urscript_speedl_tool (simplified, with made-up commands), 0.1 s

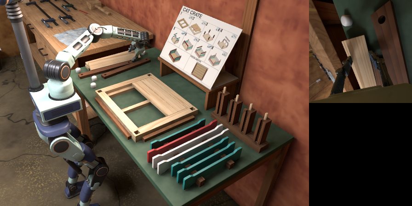R -170 950 1947, -37 73 58, 37 68 -63, 63. Base. Camera 1001, 0 58 81, 100 0 0

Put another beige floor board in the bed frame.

speedl(in_tool([-0.004, -0.007, -0.004, -0.13, 0.03, -0.03]), a=5)
rq_move(157)
set_base([0.000, 0.000, 0.00])
